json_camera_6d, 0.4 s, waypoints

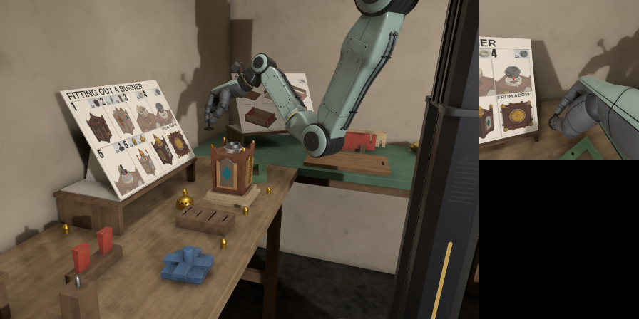R -104 -147 1244, -41 91 -4, -64 -26 73, 0, tips 20 44 147, 22 69 149, 8 54 76, -13 51 67. Base. Camera 455, 2 -95 -30
{"arm": {"position": [-0.104, -0.147, 1.244], "rotation": [-0.651, -0.324, -0.686, -0.636, -0.260, 0.727], "gripper": 0.000, "thumb": [0.020, 0.044, 0.147], "index": [0.022, 0.069, 0.149], "middle": [0.008, 0.054, 0.076], "ring": [-0.013, 0.051, 0.067]}, "base": [0.000, 0.000, 0.000]}

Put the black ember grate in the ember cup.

{"arm": {"position": [-0.050, -0.143, 1.161], "rotation": [-0.515, -0.289, -0.807, -0.789, -0.208, 0.577], "gripper": 0.000, "thumb": [0.023, 0.053, 0.144], "index": [0.023, 0.061, 0.146], "middle": [0.008, 0.053, 0.077], "ring": [-0.013, 0.051, 0.068]}, "base": [0.000, 0.000, 0.000]}
